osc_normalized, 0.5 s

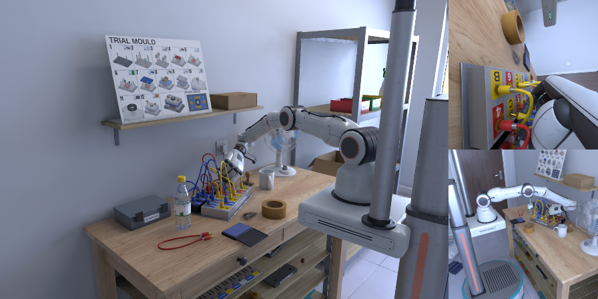R 726 -30 62, 37 57 -73, -80 60 7, 0, tips 22 51 153, 26 80 156, 9 64 89, -15 61 80, -31 59 72. Base. Camera -319 1084 641, 66 -71 -25, -74 -68 0

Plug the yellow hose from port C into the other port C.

[-0.034, -0.071, -0.017, 0.000, 0.000, 0.000, 1.00, 0.000, 0.000, 0.000, 0.000, 0.000, 0.000, 0.000, 0.000, 0.000, 0.000, 0.000, 0.000, 0.000, 0.000, 0.000, 0.000, 0.002, 0.001]
